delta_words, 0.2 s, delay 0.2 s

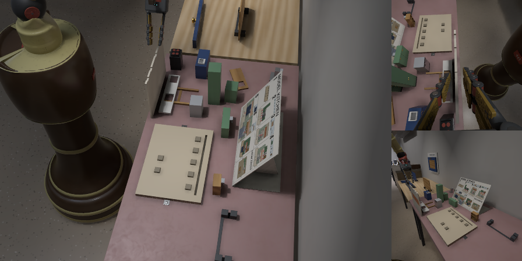R -206 1224 1433, -10 81 -58, -99 -1 17, 30. Base. Camera 1511, -2 79 61, 100 2 0

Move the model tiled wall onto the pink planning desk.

R down 24 near 11 tipaway 1 tipright 1
